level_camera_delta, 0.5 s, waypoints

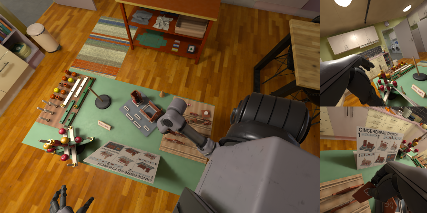R 54 768 152, 31 95 3, -85 29 -44, 1, tips 15 39 124, 21 57 125, 5 55 125, -12 43 56, -28 40 51. L -324 607 -136, -28 82 50, 79 49 -37, 96, tips 15 12 123, 26 -105 124, 5 -106 125, -16 -106 122, -40 -102 103. Base. Head -59 69. Camera 1001, 0 93 36, 100 0 0

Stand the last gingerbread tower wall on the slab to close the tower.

R395461608516566517499t502516494i499492497m500491496r500500500l500500500 L500500500 B500500500 E500500
